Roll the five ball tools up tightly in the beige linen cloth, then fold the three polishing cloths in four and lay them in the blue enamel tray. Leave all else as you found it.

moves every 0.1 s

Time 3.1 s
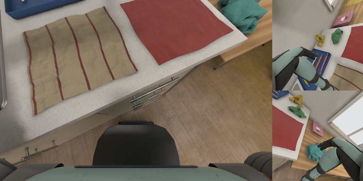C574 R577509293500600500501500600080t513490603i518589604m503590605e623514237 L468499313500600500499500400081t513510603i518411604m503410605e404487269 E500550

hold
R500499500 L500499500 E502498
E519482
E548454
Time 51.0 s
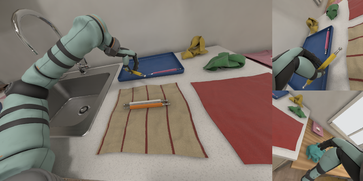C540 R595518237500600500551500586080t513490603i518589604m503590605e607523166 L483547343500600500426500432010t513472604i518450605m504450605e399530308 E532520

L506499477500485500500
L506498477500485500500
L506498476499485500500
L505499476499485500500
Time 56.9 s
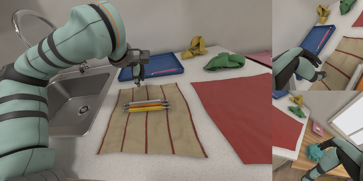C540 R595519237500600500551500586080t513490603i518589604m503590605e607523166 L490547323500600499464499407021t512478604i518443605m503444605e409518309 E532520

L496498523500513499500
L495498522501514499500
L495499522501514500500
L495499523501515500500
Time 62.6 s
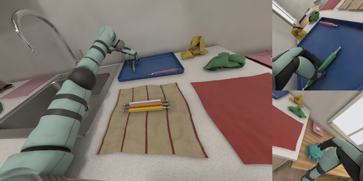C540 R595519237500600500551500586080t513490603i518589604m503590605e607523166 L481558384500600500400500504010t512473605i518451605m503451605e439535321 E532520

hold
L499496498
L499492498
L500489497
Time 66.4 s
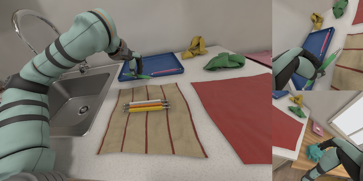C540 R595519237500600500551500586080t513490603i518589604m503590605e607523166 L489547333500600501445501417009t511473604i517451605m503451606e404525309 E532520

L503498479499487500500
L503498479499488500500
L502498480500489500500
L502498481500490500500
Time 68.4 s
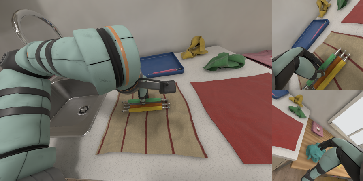C540 R595519237500600500551500586080t513490603i518589604m503590605e607523166 L492554305500600500483500402009t511473604i517451605m503451606e418512310 E532520

L500502499500497500500
L500503500500497500500
L500502500500497500500
hold
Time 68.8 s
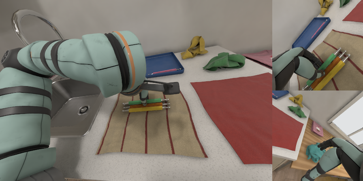C540 R595519237500600500551500586080t513490603i518589604m503590605e607523166 L492556305500600500487500401009t511473604i517451605m503451606e420511310 E532520

L499499499t501495499i500503499m500502499
Lt500498500i500501500m500501500
Lt500501500i500499500m500499500
Lt500501500i500498500m500498500
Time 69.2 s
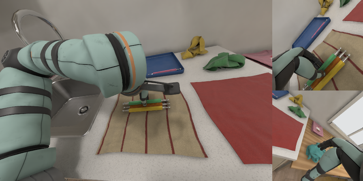C540 R595519237500600500551500586080t513490603i518589604m503590605e607523166 L492556305500600500487500401011t511475605i517450606m503451606e420511310 E532520

Lt500502500i500498500m500497500
Lt500502500i500497500m500497500
Lt500504500i500495500m500494500
Lt501502500
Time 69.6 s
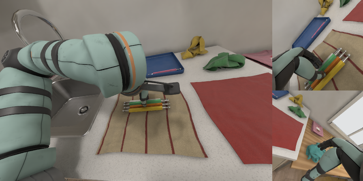C540 R595519237500600500551500586080t513490603i518589604m503590605e607523166 L492556305500600500487500401017t511477605i517447605m503447606e420511310 E532520

hold
hold
hold
Lm501500500
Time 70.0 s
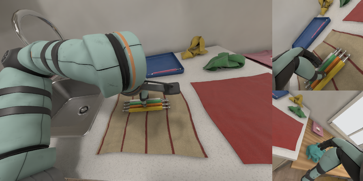C540 R595519237500600500551500586080t513490603i518589604m503590605e607523166 L492556305500600500487500401021t512478605i517444605m503444606e420511310 E532520

hold
hold
L499495500
L499491500
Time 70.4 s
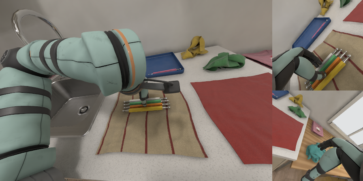C540 R595519237500600500551500586080t513490603i518589604m503590605e607523166 L492555305500600500487500401021t512478605i517444605m504444606e420511310 E532520

L499489500
L500488502
L502489506500499499500
L504491510500498500500
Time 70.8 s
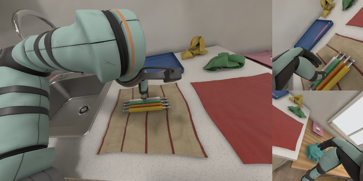C540 R595519237500600500551500586080t513490603i518589604m503590605e607523166 L493551307500600500488500401021t512478605i517444605m504444606e419510310 E532520

L509493516500498500500
L513493521500497500500e513506507
L516493525500496500500e517508509
L518494528501496499500
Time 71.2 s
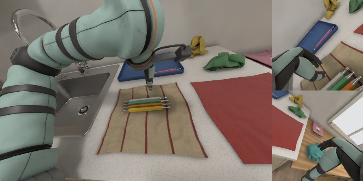C540 R595519237500600500551500586080t513490603i518589604m503590605e607523166 L500548318500600499493499400021t512478605i517444605m504444606e424511312 E532520

L519494530501496499500
L518495530501497500500
L517496528501498500500
L516498526501498499500
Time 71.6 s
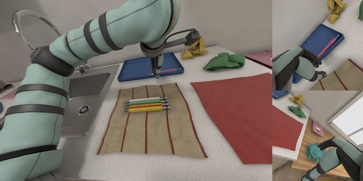C540 R595519237500600500551500586080t513490603i518589604m503590605e607523166 L508547331499600499498499400021t512478605i517444605m504444606e433514314 E532520

L514500525
L513502524
L513505525
L513507525
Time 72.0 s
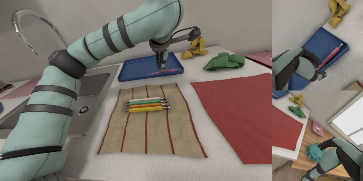C540 R595519237500600500551500586080t513490603i518589604m503590605e607523166 L515549342500600499498499400021t512478605i517444605m504444606e439518317 E532520

L512508523e516520507
L510508520e515519506
L507506514e510511503
L504502508e508508502
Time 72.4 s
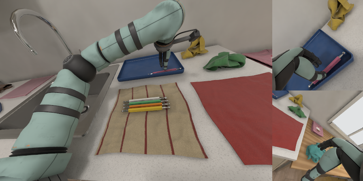C540 R595518237500600500551500586080t513490603i518589604m503590605e607523166 L519552350500600500498500400021t512478605i517444605m504444606e445524318 E532520

L501500503e504505501
hold
hold
hold
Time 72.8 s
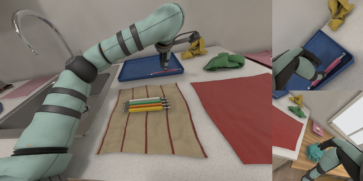C540 R595519237500600500551500586080t513490603i518589604m503590605e607523166 L520553351500600500498500400021t512478605i517444605m504444606e446525319 E532520

L499501500
L498503500
L498505500
L497506500
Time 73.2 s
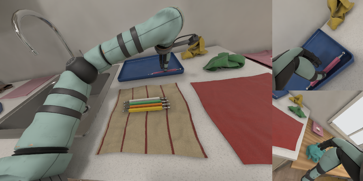C540 R595519237500600500551500586080t513490603i518589604m503590605e607523166 L519555351500600500498500400021t512478605i517444605m504444606e445526319 E532520

L497505501
L498504501
L498502502
L498500503
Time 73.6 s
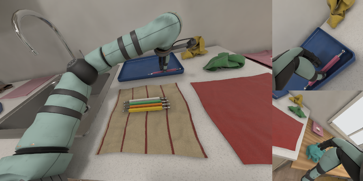C540 R595519237500600500551500586080t513490603i518589604m503590605e607523166 L519557352500600500498500400021t512478605i517444605m504444606e444527319 E532520

L499499504
L499499505
L499499504
L499499503
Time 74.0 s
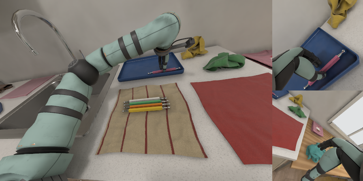C540 R595519237500600500551500586080t513490603i518589604m503590605e607523166 L519557354500600500498500400021t512478605i517444605m504444606e445528319 E532520

L499500500
hold
hold
hold
L498499497500501500500
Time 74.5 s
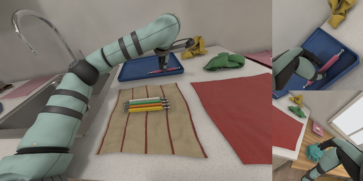C540 R595519237500600500551500586080t513490603i518589604m503590605e607523166 L519558354500600500498500400021t512478605i517444605m504444606e445528319 E532520

L498500496500502500500
L499501497
L499501498
Lt501499500
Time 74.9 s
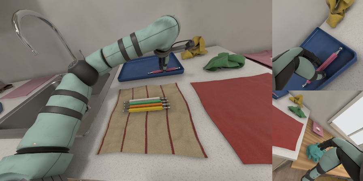C540 R595519237500600500551500586080t513490603i518589604m503590605e607523166 L519558353500600500496500400021t512477605i517444606m504444606e444529320 E532520

hold
Lt501497500i501504500m500504500
Lt500494500i501506500m500506500
Li500506500
Lt500494500i500506500m500506500
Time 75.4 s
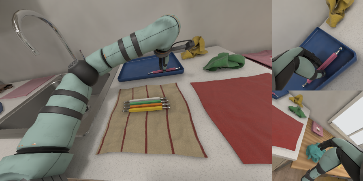C540 R595519237500600500551500586080t513490603i518589604m503590605e607523166 L519558353500600500496500400014t512474605i518448606m504448606e444529320 E532520

Lt500497500i500506500m500506500
Lt501496499i500503499m500501499
Lt501491497i499504498m500501498
Lt501490497i499504498
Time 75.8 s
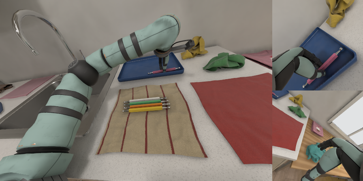C540 R595519237500600500551500586080t513490603i518589604m503590605e607523166 L519558353500600500496500400010t512474605i518451606m504450605e444529320 E532520

Lt501490497i500506498m500503499
L499500500i500506498
hold
hold
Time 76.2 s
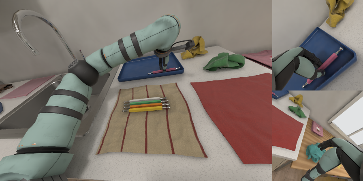C540 R595519237500600500551500586080t513490603i518589604m503590605e607523166 L519558353500600500496500400009t512473605i518451606m504450606e444529320 E532520

L499496500
L499492500
L499489499
L498488498
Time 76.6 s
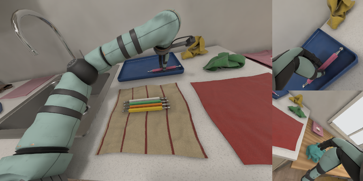C540 R595519237500600500551500586080t513490603i518589604m503590605e607523166 L519555353500600500496500400009t512473605i518451606m504450606e445527319 E532520

L498487497
L498487497
L498492498
hold
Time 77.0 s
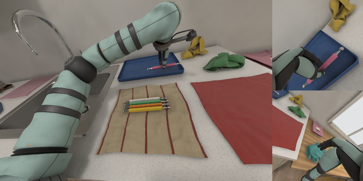C540 R595519237500600500551500586080t513490603i518589604m503590605e607523166 L519552353500600500496500400009t512473605i518451606m504450606e445525319 E532520

hold
L496495493
L492491486
L488490480
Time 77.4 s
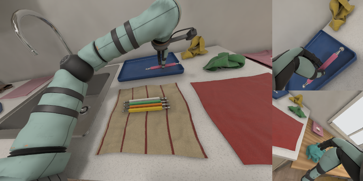C540 R595519237500600500551500586080t513490603i518589604m503590605e607523166 L516550349500600500496500400009t512473605i518451606m504450606e443523318 E532520

L486492475
L484494474
L483497473
L482498471499501500500
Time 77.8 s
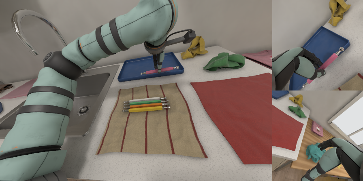C540 R595519237500600500551500586080t513490603i518589604m503590605e607523166 L511548339500600501496501400009t512473605i518451606m504450606e435519316 E532520

L481499468
L480499467499501500500
L480498467500502501500
L481499469500502501500e487495495
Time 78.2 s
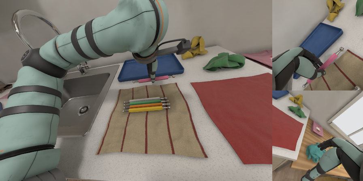C540 R595519237500600500551500586080t513490603i518589604m503590605e607523166 L501548323500600501494501400009t512473605i518451606m504450606e427514313 E532520

L482499471e487497496
L485499475499501500500
L488500478
L490501482
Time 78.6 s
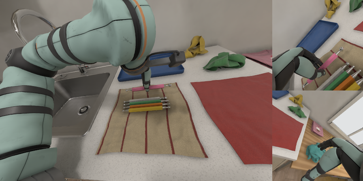C540 R595518237500600500551500586080t513490603i518589604m503590605e607523166 L495549313501600501492501400009t512473605i518451606m504450606e422511311 E532520

L492502485
L493505486
L493507487
L494507489
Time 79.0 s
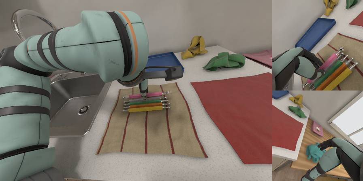C540 R595518237500600500551500586080t513490603i518589604m503590605e607523166 L492552307500600501492501400009t512473605i518451606m504450606e420510310 E532520

L495507491
L496506493
L497503495
hold
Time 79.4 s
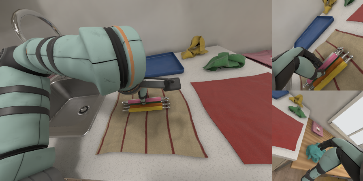C540 R595518237500600500551500586080t513490603i518589604m503590605e607523166 L491554305500600501492501400009t512473605i518451606m504450606e420510310 E532520

L499499499
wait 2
L499500500
L500501502
L500501503
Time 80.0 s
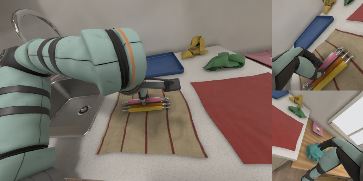C540 R595518237500600500551500586080t513490603i518589604m503590605e607523166 L491555305500600500492500400009t512473605i518451606m504450606e420511310 E532520

L499501502
L499500501
L499500500
hold
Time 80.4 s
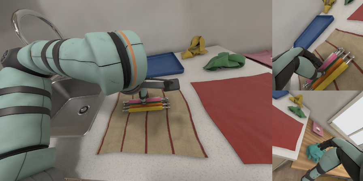C540 R595518237500600500551500586080t513490603i518589604m503590605e607523166 L491556306500600500492500400009t512473605i518451606m504450606e420511310 E532520

Lt500493498i499504499
Lt500498500i500502500m500501500
Lt500501500i500499500m500499500
Lt500501500m500499500
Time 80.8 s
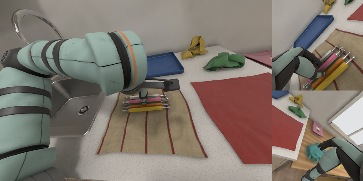C540 R595519237500600500551500586080t513490603i518589604m503590605e607523166 L491556306500600500492500400011t512474605i518450606m504450606e420511310 E532520

Lt500502500i500498500m500498500
Lt500503500i500497500m500497500
Lt500506500i500494500m500494500
Lt501508500i500494500m500494500
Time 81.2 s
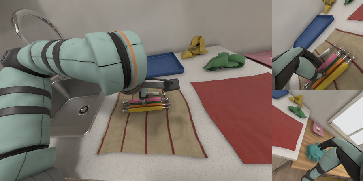C540 R595518237500600500551500586080t513490603i518589604m503590605e607523166 L491556306500600500492500400017t512476605i518447606m504446606e420511310 E532520

Lt501507499
Li500498499
hold
Lt500499500m500500499
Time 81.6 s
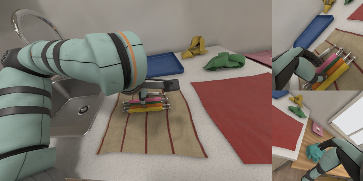C540 R595518237500600500551500586080t513490603i518589604m503590605e607523166 L491556306500600500492500400027t513482604i518443605m504442606e420511310 E532520

Lt500497500
Lt500497501
hold
hold
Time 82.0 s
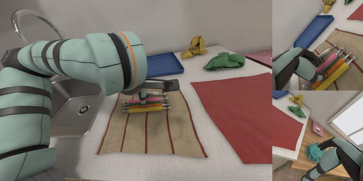C540 R595518237500600500551500586080t513490603i518589604m503590605e607523166 L491556306500600500492500400025t513480604i518442605m504442605e420511310 E532520

hold
hold
L499495499
L499490499
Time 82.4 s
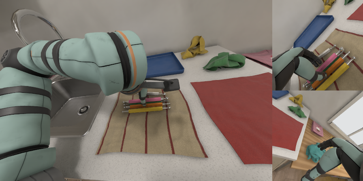C540 R595518237500600500551500586080t513490603i518589604m503590605e607523166 L491556306500600500492500400025t513479605i518442605m504442605e420511310 E532520

L499487500
L499486501t500502499i500498500m500498500
L496487503
L491488506t500503500i500497501m500497501
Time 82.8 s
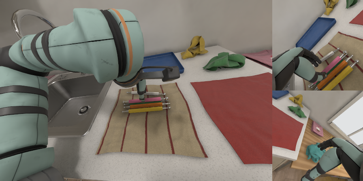C540 R595518237500600500551500586080t513490603i518589604m503590605e607523166 L491550307500600500492500400027t513480604i518441605m504441605e418509309 E532520

L485489510t500504500i500496500m500496500
L480490514
L477490517t500504500i500496500m500496500
L476490518i500498500m500498500
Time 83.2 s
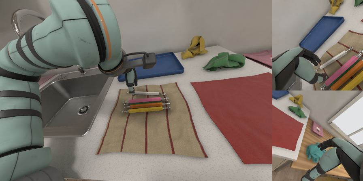C540 R595518237500600500551500586080t513490603i518589604m503590605e607523166 L484547312500600500492500400034t513484604i518437605m504437605e408512306 E532520

L477491517t500505500i500495500m500495500
L480492515t500502500i500498500m500498500
L485494511t500506500i500495500m500495500
L490496507m500496500
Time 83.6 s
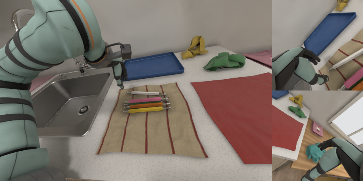C540 R595518237500600500551500586080t513490603i518589604m503590605e607523166 L475543320500600500492500400043t513488604i518433605m504433605e400516303 E532520

L495497503
L498498500
hold
hold
L500498500
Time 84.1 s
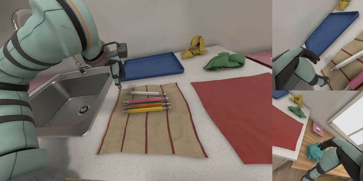C540 R595518237500600500551500586080t513490603i518589604m503590605e607523166 L473543321500600500492500400050t513492604i518430605m504430605e398517302 E532520

L501498500 B500500502
L503499500500501500500 B499499504
L505499501 B498498506
L507498501500501500500 B498498507
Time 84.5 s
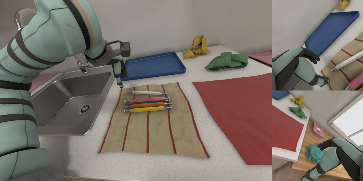C540 R595518237500600500551500586080t513490603i518589604m503590605e607523166 L475543322500600500491500400050t513492604i518430605m504430605e400516303 E532520

L508498501500502500500 B498498509
L509499503500503500500 B497497511
L510499504500503500500 B496497513
L512498503500503500500 B496497515
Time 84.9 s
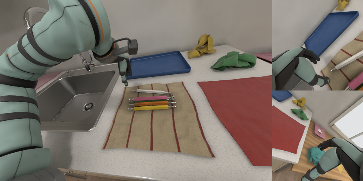C540 R595518237500600500551500586080t513490603i518589604m503590605e607523166 L480543324500600500487500401050t513492604i518430605m504430605e404516306 E532520

L514498503500503499500 B496496516
L515499504500503499500 B496496518
L517499503501504500500 B495496519
L517498504501504500500 B495495520
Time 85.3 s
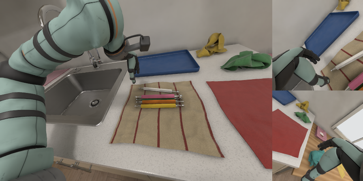C540 R595518237500600500551500586080t513490603i518589604m503590605e607523165 L487543326500600500482500402050t513492604i518430605m504430605e410516309 E532520

L517498503500504500500 B495495521
L519498503500504499500 B494495521
L520499503500505499500 B494494522
L520498503501505500500 B494494523
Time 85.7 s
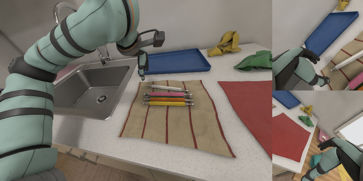C540 R595518237500600500551500586080t513490603i518589604m503590605e607523165 L496543328500600500475500403050t513492604i518430605m504430605e418516313 E532520

L521499503500505500500e521507510 B494494523
L521499503500505499500 B494495523
L520499502500504499500 B494495524
L520498502500504499500 B494494524
